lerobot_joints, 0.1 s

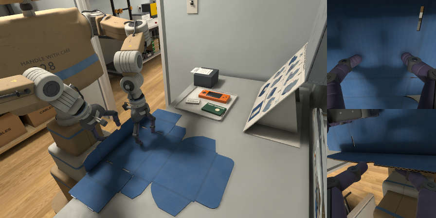R joints 85 26 -94 114 -55 -11 -88, 343 -32 78, 7 50 -86, -14 -85 -51, 43, tips 0 -31 146, 0 30 146. L joints 87 -4 -102 66 -75 -5 71, 434 53 19, 11 -1 -99, -1 100 -1, 64, tips 0 40 146, 0 -40 147. Torso joints 461. Base. Camera 838 -388 525, -48 69 -54, 85 53 -8
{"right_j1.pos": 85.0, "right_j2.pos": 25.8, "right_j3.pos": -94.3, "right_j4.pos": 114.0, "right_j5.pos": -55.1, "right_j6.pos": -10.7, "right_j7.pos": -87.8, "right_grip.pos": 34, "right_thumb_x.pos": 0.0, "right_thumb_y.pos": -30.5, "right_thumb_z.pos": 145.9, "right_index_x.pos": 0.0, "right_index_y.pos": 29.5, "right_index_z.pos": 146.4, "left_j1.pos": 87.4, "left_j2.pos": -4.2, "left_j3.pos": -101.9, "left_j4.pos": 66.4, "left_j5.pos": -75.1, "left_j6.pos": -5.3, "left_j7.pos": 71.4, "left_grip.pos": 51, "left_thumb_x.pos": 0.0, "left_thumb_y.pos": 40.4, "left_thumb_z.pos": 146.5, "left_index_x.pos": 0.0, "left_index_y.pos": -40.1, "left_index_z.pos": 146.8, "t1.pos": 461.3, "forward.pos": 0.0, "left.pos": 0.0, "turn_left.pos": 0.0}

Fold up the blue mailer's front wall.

{"right_j1.pos": 85.5, "right_j2.pos": 24.3, "right_j3.pos": -94.6, "right_j4.pos": 106.4, "right_j5.pos": -54.6, "right_j6.pos": -4.9, "right_j7.pos": -95.8, "right_grip.pos": 28, "right_thumb_x.pos": 0.0, "right_thumb_y.pos": -30.6, "right_thumb_z.pos": 145.9, "right_index_x.pos": 0.0, "right_index_y.pos": 21.5, "right_index_z.pos": 144.9, "left_j1.pos": 86.8, "left_j2.pos": -4.6, "left_j3.pos": -102.6, "left_j4.pos": 65.7, "left_j5.pos": -74.8, "left_j6.pos": -5.5, "left_j7.pos": 70.9, "left_grip.pos": 54, "left_thumb_x.pos": 0.0, "left_thumb_y.pos": 40.7, "left_thumb_z.pos": 146.0, "left_index_x.pos": 0.0, "left_index_y.pos": -44.1, "left_index_z.pos": 147.8, "t1.pos": 460.9, "forward.pos": 0.0, "left.pos": 0.0, "turn_left.pos": 0.0}
